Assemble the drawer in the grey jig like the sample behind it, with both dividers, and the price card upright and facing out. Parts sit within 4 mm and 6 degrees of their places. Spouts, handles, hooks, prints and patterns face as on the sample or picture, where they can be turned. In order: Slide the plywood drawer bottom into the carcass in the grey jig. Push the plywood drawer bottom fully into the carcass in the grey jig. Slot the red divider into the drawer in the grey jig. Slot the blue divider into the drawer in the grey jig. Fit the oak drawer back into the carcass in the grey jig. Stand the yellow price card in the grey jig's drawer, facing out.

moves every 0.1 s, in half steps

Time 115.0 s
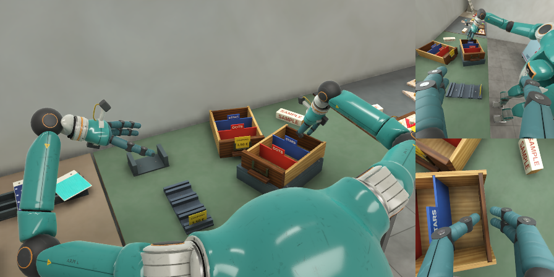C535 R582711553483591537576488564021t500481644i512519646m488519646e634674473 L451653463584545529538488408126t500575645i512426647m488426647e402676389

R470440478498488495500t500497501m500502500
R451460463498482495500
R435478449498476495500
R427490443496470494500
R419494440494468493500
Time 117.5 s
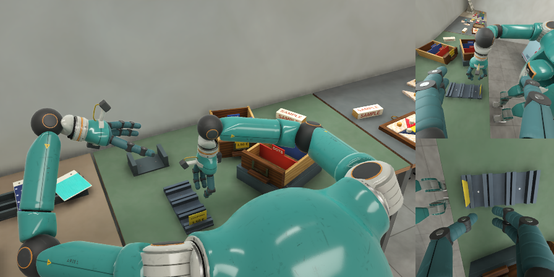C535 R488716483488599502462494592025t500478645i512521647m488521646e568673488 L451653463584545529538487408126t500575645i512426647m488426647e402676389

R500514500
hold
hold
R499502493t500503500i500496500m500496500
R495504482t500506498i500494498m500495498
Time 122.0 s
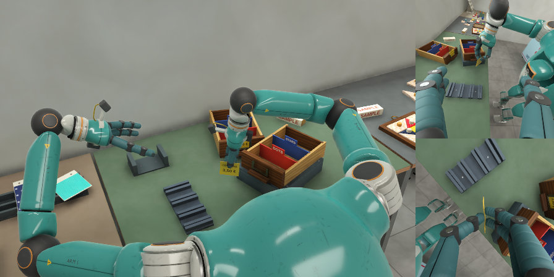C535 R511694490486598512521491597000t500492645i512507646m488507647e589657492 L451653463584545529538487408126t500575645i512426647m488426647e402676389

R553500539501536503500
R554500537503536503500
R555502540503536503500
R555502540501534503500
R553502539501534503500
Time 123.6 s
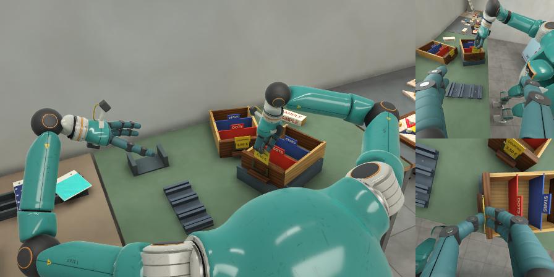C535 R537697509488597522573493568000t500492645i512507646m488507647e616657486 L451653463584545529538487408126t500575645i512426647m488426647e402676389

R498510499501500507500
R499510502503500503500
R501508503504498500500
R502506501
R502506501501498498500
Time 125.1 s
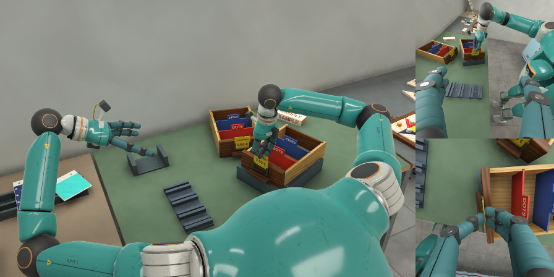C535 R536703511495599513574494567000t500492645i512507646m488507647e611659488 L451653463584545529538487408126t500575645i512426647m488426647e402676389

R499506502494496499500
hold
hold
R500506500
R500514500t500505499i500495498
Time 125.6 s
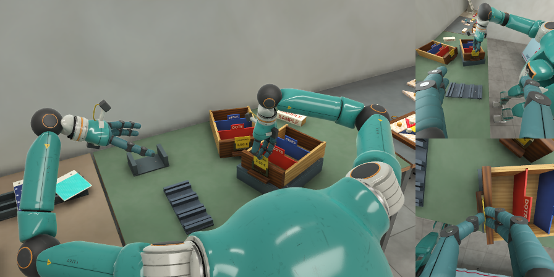C535 R536705511495599512573495568000t500492645i512507646m488507647e610660488 L451653463584545529538487408126t500575645i512426647m488426647e402676389

R498518499501498498500
R497520501
R499516502
R500510500
hold
hold
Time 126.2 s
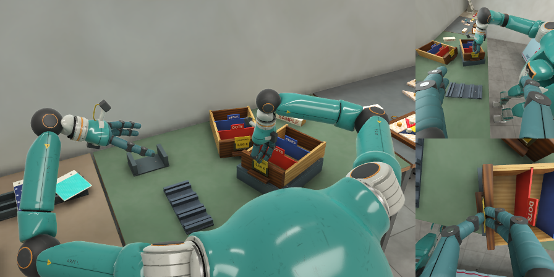C535 R536708511496599512573494568000t500492646i512507646m488507646e610662488 L451653463584545529538487408126t500575645i512426647m488426647e402676389

R500500500
hold
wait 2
Rt500504498i500496499m500496499
Rt500502499i500498499m500498499
Rt500499500i500501500m500501500
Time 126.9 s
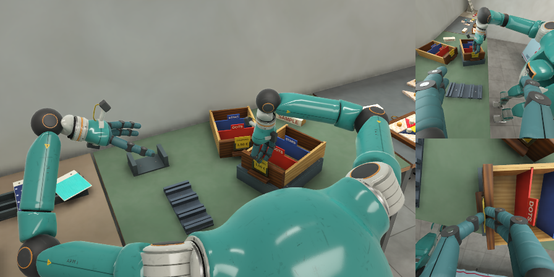C535 R536708511496599512573495568000t500492646i512507647m488507647e610662488 L451653463584545529538487408126t500575645i512426647m488426647e402676389

Rt500498500i500502500m500502500
Rt500497500i500503500m500504500
Rt500496500i500504500m500505500
Rt500490500i500510500m500511500
Rt500483500i500517500m500517500
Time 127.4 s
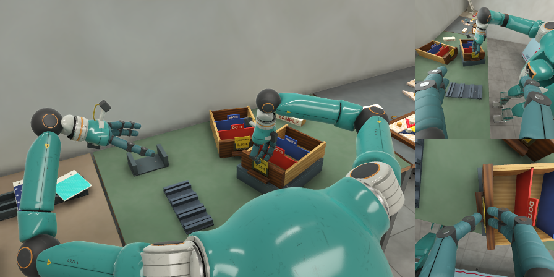C535 R536708511496599512573495568014t500484646i512515647m488515646e610662488 L451653463584545529538487408126t500575645i512426647m488426647e402676389

Rt500478499i500523500m500523500
Rt500479499i500521500m500521500
hold
hold
Rt500498500
hold
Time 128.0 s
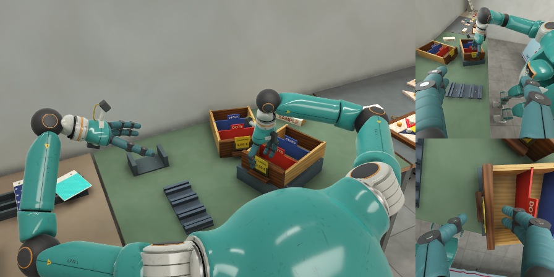C535 R536708511496599512573495568061t500460645i512538647m488538647e610662488 L451653463584545529538487408126t500575645i512426647m488426647e402676389

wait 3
R500498500
R500494500
R500484500
R500472500
R502460496504500502500
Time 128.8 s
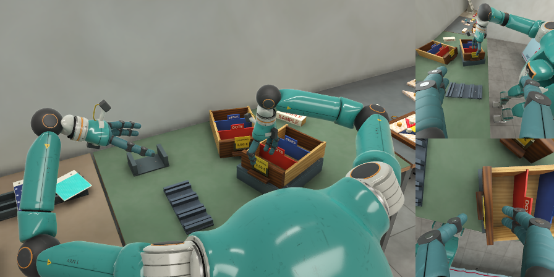C535 R536704511496599512573495568062t500460645i512539647m488539646e610660488 L451653463584545529538487408126t500575645i512426647m488426647e402676389

R504454491507500503500
R511450481513500506500
R515450472520500509500
R518448464525500513500
R521450459527500514500
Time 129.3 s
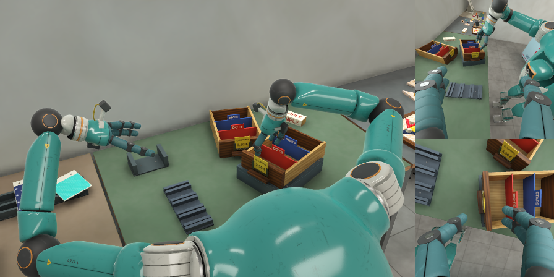C535 R539689504488595529573489567062t500460645i512539647m488539646e617653485 L451653463584545529538487408126t500575645i512426647m488426647e402676389

R520456461525500513500
R517462466523500512500
R512472477516500507500
R508482486509500504500
R503490493505500502500
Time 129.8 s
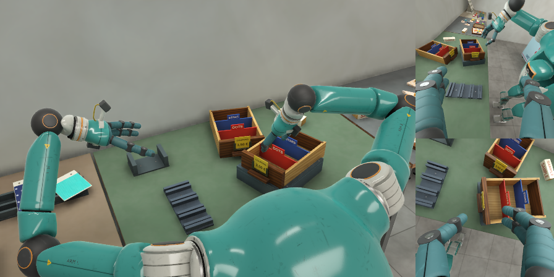C535 R543681497480587545575484565062t500460645i512539647m488539646e626648480 L451653463584545529538487408126t500575645i512426647m488426647e402676389

hold
hold
hold
hold
hold
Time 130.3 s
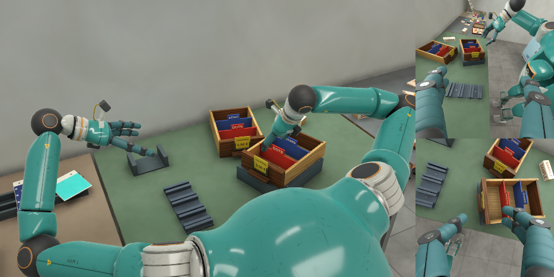C535 R543681497480587545575484565062t500460645i512539647m488539646e626648480 L451653463584545529538487408126t500575645i512426647m488426647e402676389

hold
hold
hold
hold
hold
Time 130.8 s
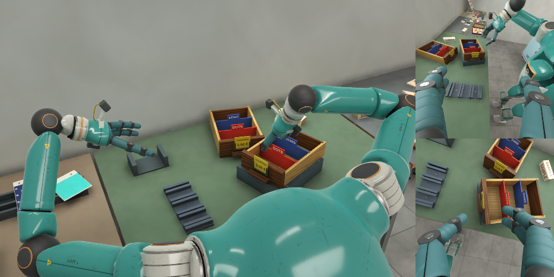C535 R543681497480587545575484565062t500460645i512539647m488539646e626648480 L451653463584545529538487408126t500575645i512426647m488426647e402676389

done
